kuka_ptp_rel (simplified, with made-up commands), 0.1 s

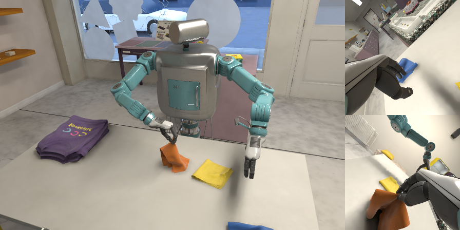R joints 77 16 -70 72 105 -53 -49, 539 63 939, 0 32 -95, 3 95 32, 0, tips 15 47 122, 23 55 125, 4 55 124. L joints 81 45 -56 56 64 -63 5, 679 428 968, 0 0 -100, -100 0 0, 39, tips 15 -20 124, 21 -74 125, 4 -75 126. Torso joints 278. Base. Camera 1458 420 1618, -82 -31 -48, -33 94 -4

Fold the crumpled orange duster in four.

R: PTP_REL {A1 -1.17, A2 0.59, A3 0.63, A4 -0.11, A5 0.49, A6 0.11, A7 -1.59}
L: GRIP(39.7)
